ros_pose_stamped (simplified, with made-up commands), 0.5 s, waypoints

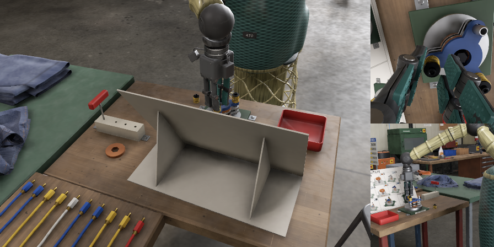R 787 43 116, 1 0 -100, -90 44 0, 26. Camera 1534 290 658, -71 -34 -62, -38 92 -7
pose: {position: {x: 0.7866, y: 0.0431, z: 0.1156}, orientation: {x: -0.528, y: 0.850, z: -0.001, w: 0.003}}
gripper: {position: 0.0263}

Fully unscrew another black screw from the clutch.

pose: {position: {x: 0.7866, y: 0.0437, z: 0.1160}, orientation: {x: -0.551, y: 0.834, z: -0.001, w: 0.003}}
gripper: {position: 0.0000}
